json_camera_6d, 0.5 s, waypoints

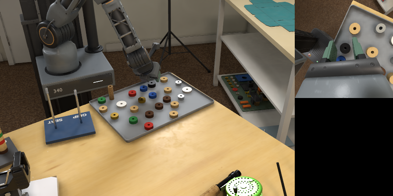R 19 -92 1383, 27 30 92, 93 16 -33, 45. Base. Camera 729, -4 -84 -55
{"arm": {"position": [0.019, -0.092, 1.383], "rotation": [0.249, -0.941, 0.232, 0.930, 0.165, -0.329], "gripper": 0.045}, "base": [0.000, 0.000, 0.000]}

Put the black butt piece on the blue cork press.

{"arm": {"position": [0.020, -0.076, 1.394], "rotation": [0.248, -0.941, 0.232, 0.930, 0.164, -0.330], "gripper": 0.045}, "base": [0.000, 0.000, 0.000]}
